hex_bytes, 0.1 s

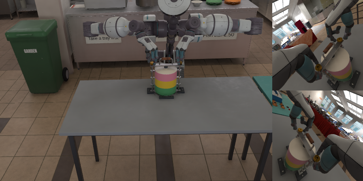R 72 766 1597, 4 100 -8, 55 -9 -83, 18, tips 21 31 153, 23 85 154, 9 54 92. L 261 768 1592, -5 100 -7, 47 8 88, 17, tips 21 -32 153, 22 -85 155, 9 -54 86. Camera 1001, -2 53 85, 100 4 0

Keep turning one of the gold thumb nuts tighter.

8007FE7F97ED82764BD848008008008008008008008008007FF8008007F67DF638DA980080080080080080080080080D
